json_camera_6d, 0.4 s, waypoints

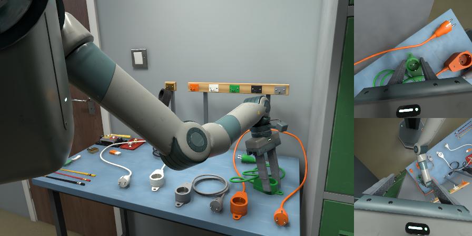R 156 -310 521, 4 96 28, -36 -25 90, 128. L 312 218 858, 22 97 8, -76 22 -61, 49. Camera 494, -5 -96 -28
{"right": {"position": [0.156, -0.310, 0.521], "rotation": [-0.933, 0.140, -0.332, -0.358, -0.247, 0.900], "gripper": 0.128}, "left": {"position": [0.312, 0.218, 0.858], "rotation": [0.614, -0.074, -0.786, -0.758, 0.224, -0.613], "gripper": 0.049}}

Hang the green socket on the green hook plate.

{"right": {"position": [0.158, -0.310, 0.522], "rotation": [-0.933, 0.141, -0.332, -0.358, -0.247, 0.900], "gripper": 0.128}, "left": {"position": [0.301, 0.166, 0.868], "rotation": [0.682, -0.002, -0.731, -0.709, 0.238, -0.663], "gripper": 0.038}}
